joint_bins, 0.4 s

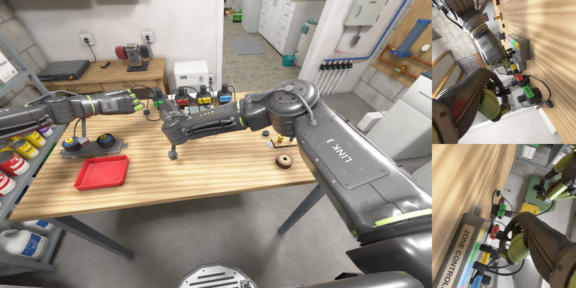R joints 92 -1 -117 74 17 -59 36, 663 57 85, 79 -46 -41, 52 86 4, 3, tips 18 33 107, 18 56 110, 6 45 62, -10 44 56, -22 42 51. L joints 101 49 -121 77 13 26 7, 668 212 138, 89 -20 -41, 21 98 -3, 2, tips 18 -34 106, 19 -58 106, 6 -45 62, -10 -43 55, -22 -42 51. Torso joints 396. Base. Camera 103 -8 503, 67 -9 -74, -13 -99 0

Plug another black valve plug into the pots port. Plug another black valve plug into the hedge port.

122 127 130 122 124 132 133 0 128 128 128 128 128 128 128 128 128 128 128 128 128 128 128 128 128 128 128 128 128 128 0 128 128 128 128 128 128 128 128 128 128 128 128 128 128 128 128 128 128 128
